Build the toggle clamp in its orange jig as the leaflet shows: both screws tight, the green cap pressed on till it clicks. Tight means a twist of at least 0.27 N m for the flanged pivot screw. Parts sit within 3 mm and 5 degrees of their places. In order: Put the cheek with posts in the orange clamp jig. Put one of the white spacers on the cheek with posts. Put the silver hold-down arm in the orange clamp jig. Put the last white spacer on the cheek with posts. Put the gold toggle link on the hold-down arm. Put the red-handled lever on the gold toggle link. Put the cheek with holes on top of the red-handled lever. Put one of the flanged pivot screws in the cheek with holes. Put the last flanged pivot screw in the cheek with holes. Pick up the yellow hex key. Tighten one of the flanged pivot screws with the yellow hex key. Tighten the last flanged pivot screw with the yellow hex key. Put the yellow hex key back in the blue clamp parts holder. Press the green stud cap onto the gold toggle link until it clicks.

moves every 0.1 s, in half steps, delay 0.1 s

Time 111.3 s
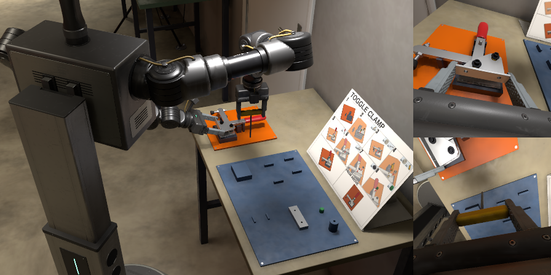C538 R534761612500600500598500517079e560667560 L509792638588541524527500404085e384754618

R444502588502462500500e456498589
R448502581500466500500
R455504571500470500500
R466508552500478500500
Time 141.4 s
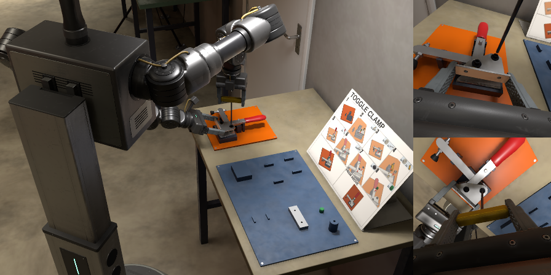C538 R519764635500600500599500487079e542660589 L509792638588541524527500404085e384754618

R500500500500392498500e500502500
R500498500500392500500e502504498
R500498500498392500500
R500500500498392500500e500500500
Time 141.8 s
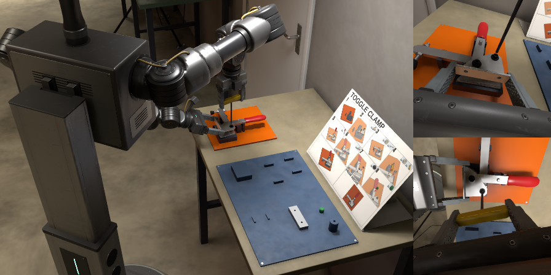C538 R519764635500600500578499562079e542660589 L509792638588541524527500404085e384754618

R498500500500392500500
R500500500500400500500
R500498500500436500500
hold
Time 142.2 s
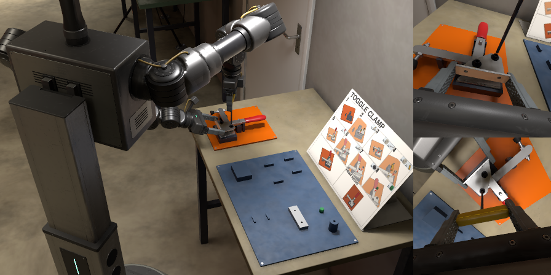C538 R519764635500600500514500599079e541659590 L509792638588541524527500404085e384754618

R500500500500496500500
hold
hold
R498504500
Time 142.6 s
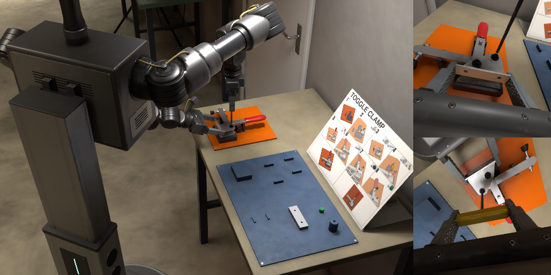C538 R519764635500600500502500600079e541659590 L509792638588541524527500404085e384754618

R498510500e502518502
R500512502e506524498
R502508500e506522496
R500504500500504500500
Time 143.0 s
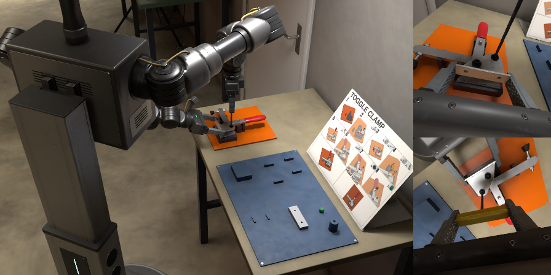C538 R519766635500600500502500600079e542661590 L509792638588541524527500404085e384754617

R498502500500518500500
R498500500500554500500
R498500500500588500500
R498500500502606500500
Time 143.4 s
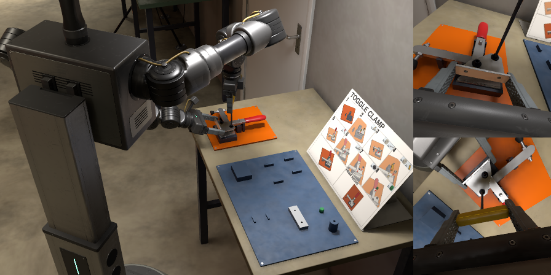C538 R519766635501600500528500596079e542664589 L509792638588541524527500404085e384754617

R498500500502610500500
R500500500502612500500
R500500502500612502500e504510496
R500500502500612502500
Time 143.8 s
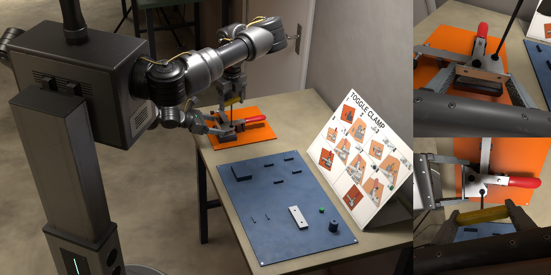C538 R519766635501600500589499546079e544669588 L509792638588541524527500404085e384754618

R498500500500610500500
R498500500502610498500e504514496 Le500498500
R498500500502610500500
R500500502500610500500
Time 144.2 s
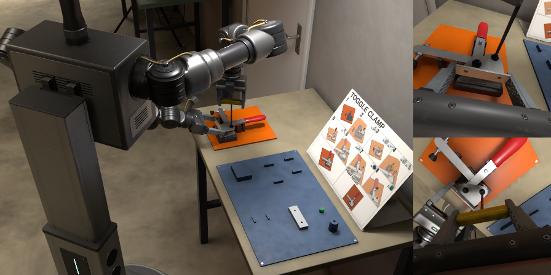C538 R519766635501600500595500468079e545671587 L509792638588541524527500404085e384754618

R500500502500610500500e502514498 Le498500500
R500500502500612500500e500506500
R500500500502610500500e500492502 Le498502500
R500500500502610500500
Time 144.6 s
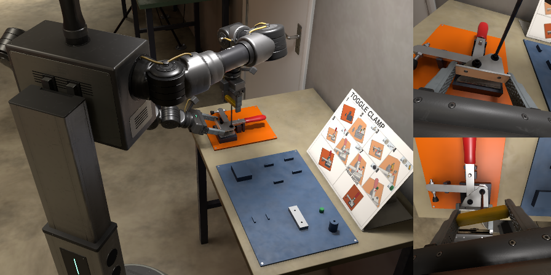C538 R519766636500600500543500410079e545674587 L509792638588541524527500404085e384754618

R500500500500612500500e500502500 Le500498500
R500500502500612500500e498496504
R500500500500610500500
R500500500500608500500e500506500 Le498500500
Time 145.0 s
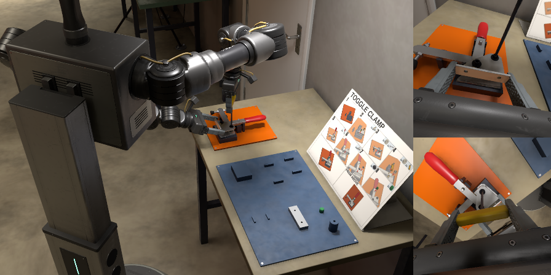C538 R519766636500600500463500407079e545673587 L509792638588541524527500404085e384754618

R500500500500610500500e500496502 Le498502498
R500500500500612500500
R498500500500610500500e500500502
R500500500500610500500e500496500 Le500500500
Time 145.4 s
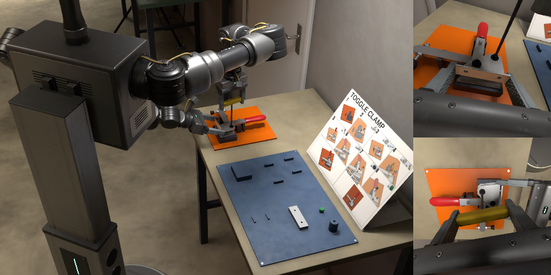C538 R519766636500600500407500462079e545674587 L509792638588541524526500404085e384754617

R500500500500610500500
R500500500500610500500e502514494
R500500500502602500500
R500500500502566500500
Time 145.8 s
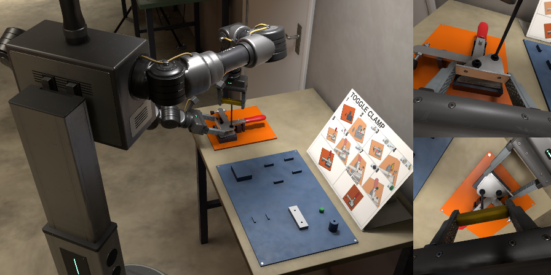C538 R519767636500600500408500539079e545675586 L509792638588541524526500404085e384754617

R500500500500526500500
hold
R498500500
R498498500500498500500
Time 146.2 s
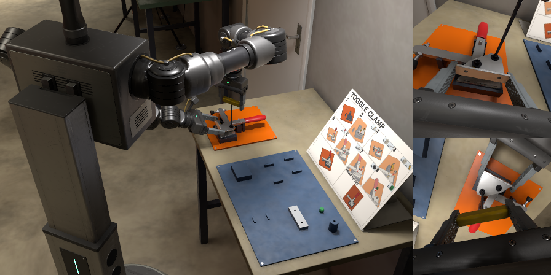C538 R519767636500600500418500557079e545677586 L509792638588541524527500404085e384754617

R498490500500486500500e500486500
R498484500500466500500e498468502
R498484500500432500500e496458506
R500492500500404500500e491466507
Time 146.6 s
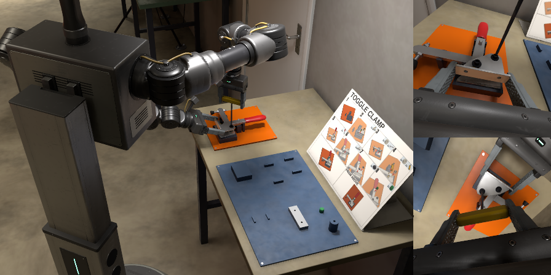C538 R519765636500600500409500542079e545674586 L509792638588541524527500404085e384754617

R500498502500390500500e491476507
R500500502500388500500 Le498502500
R498500500500388500500
R498498500500388500500e498492502
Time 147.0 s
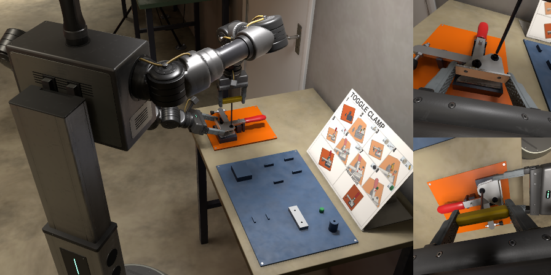C538 R519764636500600500406500465079e544668587 L509792638588541524526500404085e384755618

R498500498500388498500
R500498500500388498500
R500498502500388498500
R498500500498386500500e491478507
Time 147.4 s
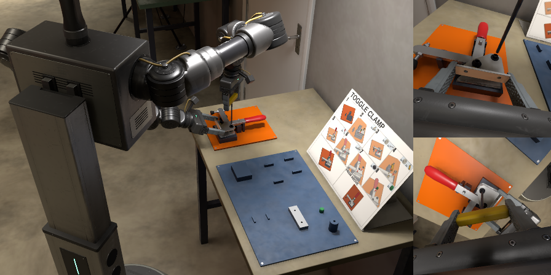C538 R519764636500600500462500408079e544665588 L509792638588541524527500404085e384754618

R498500500498386500500
R498500500500388500500
R500498500500386500500
R500498500500386500500e502498498
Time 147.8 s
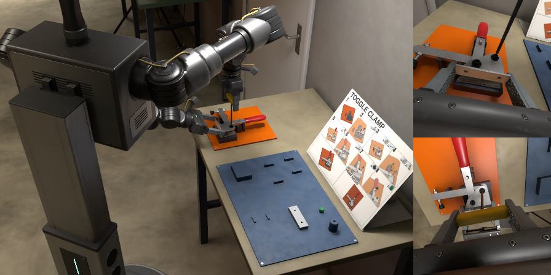C538 R519764636500600500542500409079e542661589 L509792638588541524527500404085e384755618

R498500500500388500500
R500500498500390500500e502502498
R500498500500386498500
R500500500500388498500e500498500
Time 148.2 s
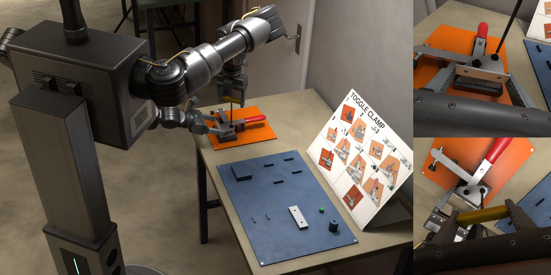C538 R519764635500600500595500469079e542661590 L509792638588541524527500404085e384754617

R498500500500388500500e502504498
R500500500500394500500
R500500500500434500500
R500498500500474500500
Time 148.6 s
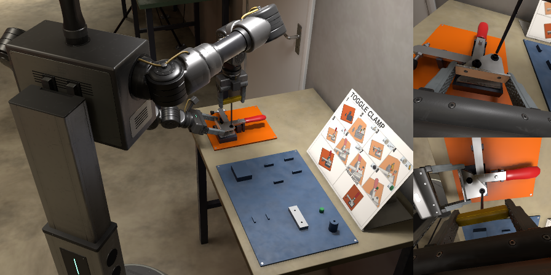C538 R519764635500600500590499544079e542660589 L509792638588541524527500404085e384754617

hold
hold
R498504500498500500500
R498510500
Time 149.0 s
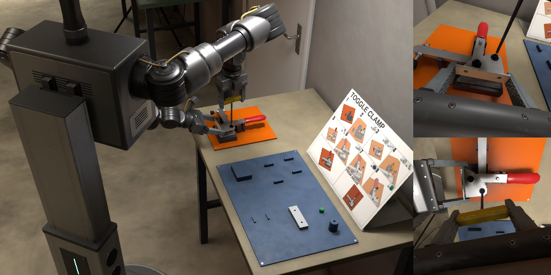C538 R519764635500600500588500548079e542660590 L509792638588541524527500404085e384754617

R498512500
R500510500
R500506500500506500500
R500502500500518500500
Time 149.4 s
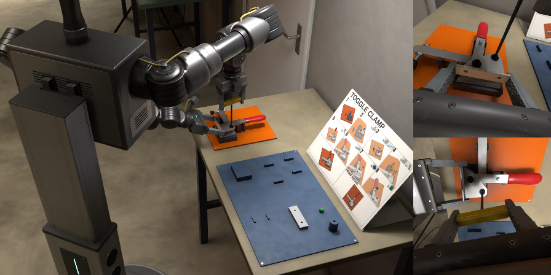C538 R519767635500600500588500548079e541661590 L509792638588541524527500404085e384754617

R500500500500554500500
R500500500500590500500
R500500500500608500500
R500500500500612500500
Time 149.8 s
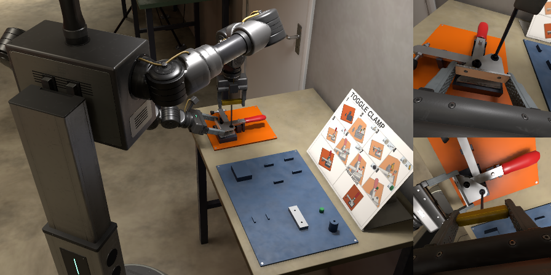C538 R519767635500600500600500504079e542664590 L509792638588541524527500404085e384754617

R500500500500614500500
R498500500500612500500e506516494
R498500500500612498500
R498500500500612498500
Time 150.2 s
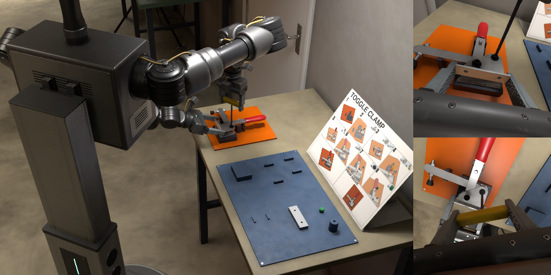C538 R519767636500600500571500429079e544669588 L509792638588541524526500404085e384754617

R500500500500612500500
R500500500500612502500
R500500500500612500500e502516498
R500500500500612500500e500502500
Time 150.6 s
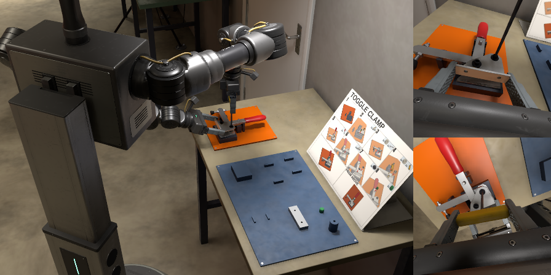C538 R519767636500600500496500400079e545673587 L509792638588541524527500404085e384754617

R500500500500610500500e500496502
R500500500500612500500
R500500500500612500500e500498502
R500500500500614500500
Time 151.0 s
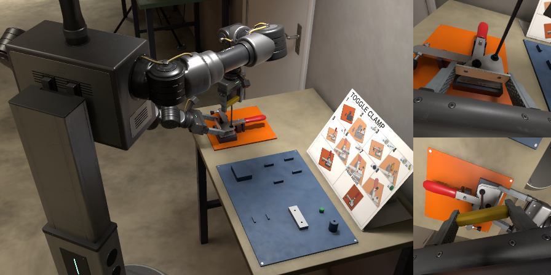C538 R519767636500600500425500434079e545674586 L509792638588541524527500404085e384754617

R500500500500614500500e500500502
R500500500500608500500e500492504
R500500500500584500500
R498500500500558498500
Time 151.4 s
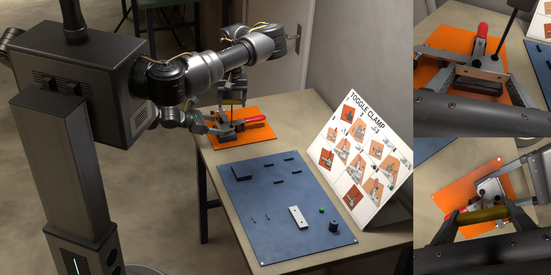C538 R519767636500600500400500507079e545673587 L509792638588541524527500404085e384754617

R500500500500546500500
R500500500500542500500
R500500500500530500500
hold
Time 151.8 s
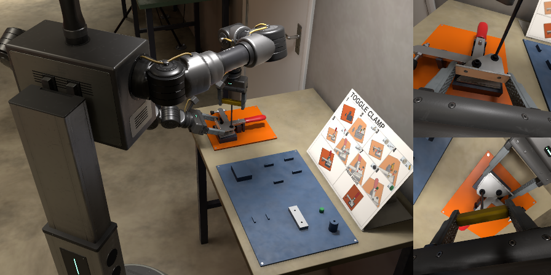C538 R519767635500600500407500537079e545675586 L509792638588541524526500403085e384754618

hold
R500500500500490500500
R500498500500478500500
R500492500500480500500
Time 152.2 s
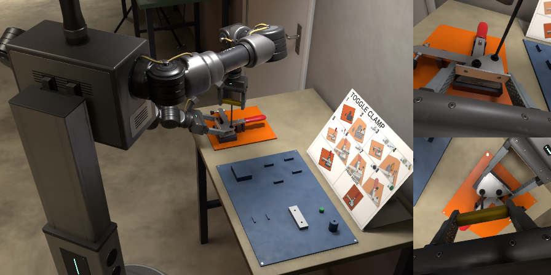C538 R519767635500600500406500534079e545675586 L509792638588541524526500403085e384754618

R498486500500488500500e500480502
R498482500500494498500e500474504
R498482502500488500500e496472504
R498488502498452500500e493470508
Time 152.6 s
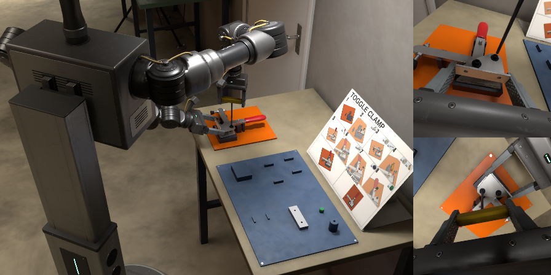C538 R519764635501600500403500526079e545672586 L509792638588541524526500404085e384754617

R500496500498412500500e496474506
R500498500500392500500
R500500500500390500500
R498500500500388500500
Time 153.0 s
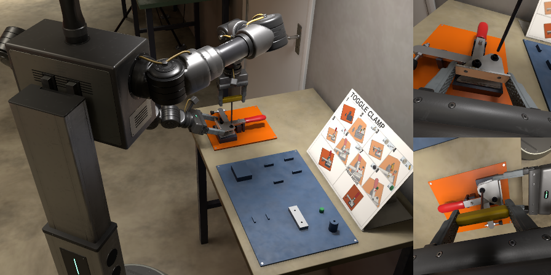C538 R519763636500600500407500464079e544666588 L509792638588541524526500404085e384753617

R498500502500388500500
R498500500500390500500
R498498500500390500500
R500498500500388500500e489476507
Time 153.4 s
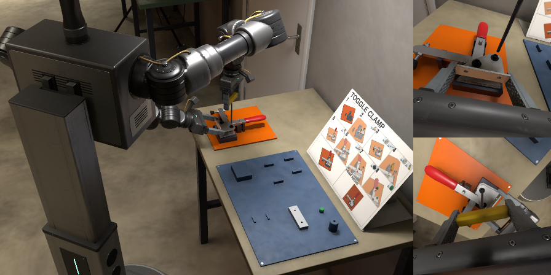C538 R519763635500600500462500408079e543664588 L509792638588541524526500404085e384753617

R500498502500388500500
R498500500500388500500
R498498500500390500500e500498500
R500500498500390500500
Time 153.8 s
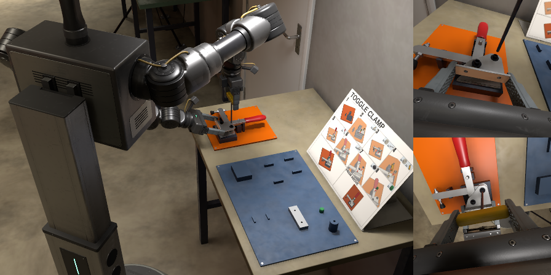C538 R519763636500600500542500409079e541659590 L509792638588541524526500404085e384754618

R500500500500390500500e500498500
R498500500500388500500e500504500
R498498500500388498500
R500498500500390498500e502502498
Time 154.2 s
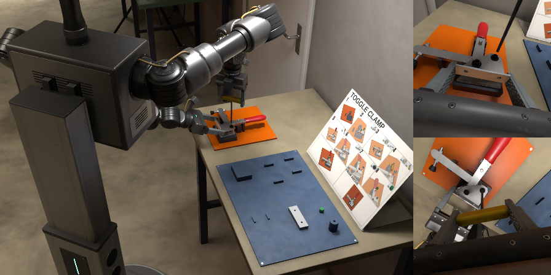C538 R519763635500600500594500467079e542660590 L509792638588541524527500404085e384754618

R500498500500388500500
R500500498498390500500e502502498
R500500500498388500500e500502500
R500500500500390500500
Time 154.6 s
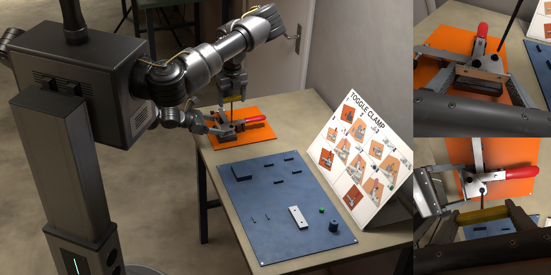C538 R519763635501600500589500546079e542660589 L509792638588541524527500404085e384754618

R498498502500390500500e502500498
R498498500500388500500
R498500500498396500500e498502504
R494500504498428500500
